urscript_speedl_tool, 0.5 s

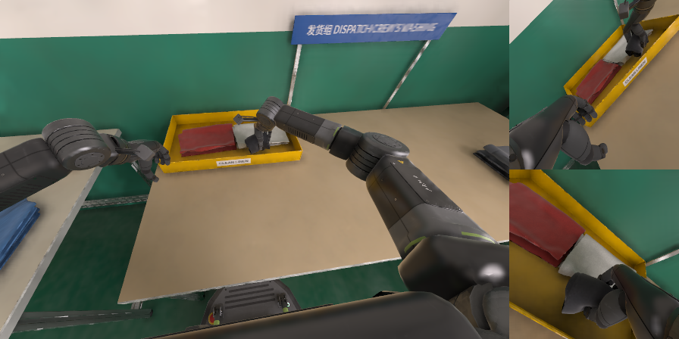R 25 502 547, 1 99 -10, -14 11 98, 18, tips 15 26 125, 21 59 126, 4 59 125, -13 53 122, -27 54 109. L -285 407 326, 0 100 -1, -12 -1 -99, 50, tips 15 -14 124, 21 -79 125, 4 -79 125, -13 -80 122, -27 -82 110. Base. Head -8 48. Camera 559, 1 78 63, 100 -1 0

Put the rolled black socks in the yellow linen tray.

speedl(in_tool([0.000, 0.006, 0.037, 0.02, 0.00, 0.00]), a=5) # right
rq_move(245) # right
set_thumb([0.000, 0.000, 0.000]) # right
set_index([0.000, 0.000, 0.000]) # right
set_middle([0.000, 0.000, 0.000]) # right
set_ring([0.000, 0.000, 0.000]) # right
set_little([0.000, 0.000, 0.000]) # right
speedl(in_tool([0.000, 0.000, 0.000, 0.00, 0.00, 0.00]), a=5) # left
rq_move(122) # left
set_thumb([0.000, 0.000, 0.000]) # left
set_index([0.000, 0.000, 0.000]) # left
set_middle([0.000, 0.000, 0.000]) # left
set_ring([0.000, 0.000, 0.000]) # left
set_little([0.000, 0.000, 0.000]) # left
set_base([0.000, 0.000, 0.000])
set_head([0.00, 0.00])
